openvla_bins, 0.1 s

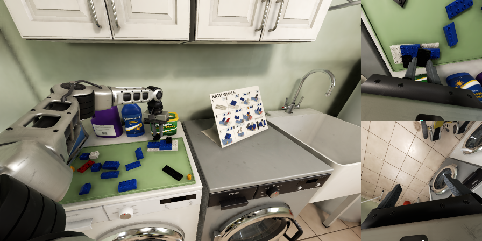R 376 248 56, 0 88 48, -81 -28 52, 110. L -117 67 674, 0 88 48, -97 -11 21, 24. Base. Head 36 29. Camera 1332, 0 -88 -48

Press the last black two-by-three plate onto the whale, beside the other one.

128 128 128 128 128 128 255 138 130 126 128 116 122 1 128 128 128 128 128
